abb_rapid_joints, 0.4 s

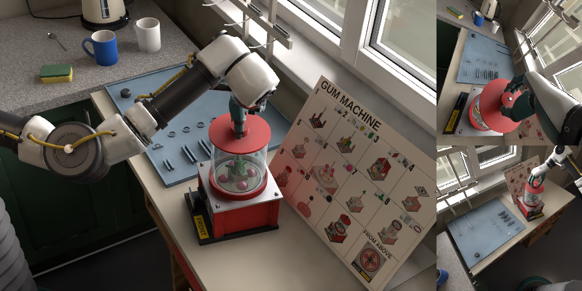R joints 36 73 65 92 -92 -48, 407 -633 268, 3 4 -100, 87 50 5, 30, tips 16 23 124, 24 67 125, 6 69 125, -10 43 56, -22 42 51. Torso joints 439. Base. Camera -346 -1048 969, 64 39 -66, 53 -85 0
MoveAbsJ [36.2,73.3,65.0,92.0,-91.8,-48.1], vmax, fine, tool0;
g_MoveTo 29.7;
Set_thumb [15.8,23.2,124.1];
Set_index [24.0,66.8,125.3];
Set_middle [6.5,69.1,124.7];
Set_ring [-10.0,43.3,56.1];
Set_little [-21.9,41.5,50.8];
Set_torso [439.4];
Set_base [0.0,0.0,0.0];

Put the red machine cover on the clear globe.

MoveAbsJ [37.3,72.3,64.4,90.0,-93.3,-48.1], vmax, fine, tool0;
g_MoveTo 14.8;
Set_thumb [16.4,39.5,120.1];
Set_index [22.3,57.6,122.8];
Set_middle [6.3,58.9,121.0];
Set_ring [-10.2,43.1,55.8];
Set_little [-21.5,41.6,50.7];
Set_base [0.1,0.0,0.0];
